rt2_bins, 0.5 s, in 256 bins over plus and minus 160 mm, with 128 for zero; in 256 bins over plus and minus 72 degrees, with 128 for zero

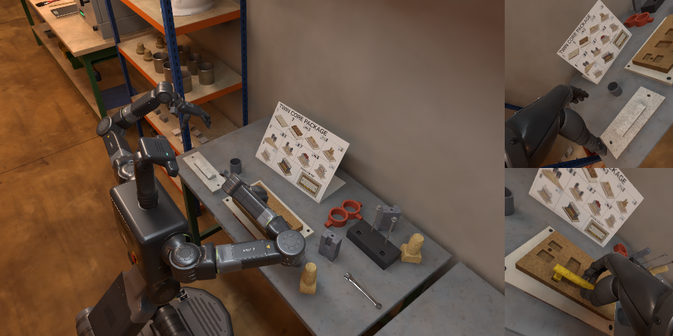R 420 -41 966, 0 0 -100, 100 3 0, 11, tips 16 32 125, 24 58 126, 6 59 125, -10 43 57, -22 42 52. L 397 390 1097, 0 0 -100, -95 31 0, 96, tips 15 12 123, 21 -106 124, 4 -106 125, -13 -107 122, -28 -104 102. Base. Camera -183 -910 2185, 41 60 -69, 83 -56 0

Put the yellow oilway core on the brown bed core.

0 129 127 125 129 128 126 255 128 128 128 128 128 128 128 128 128 128 128 128 128 128 128 128 128 128 128 128 128 0 128 128 128 128 128 128 128 128 128 128 128 128 128 128 128 128 128 128
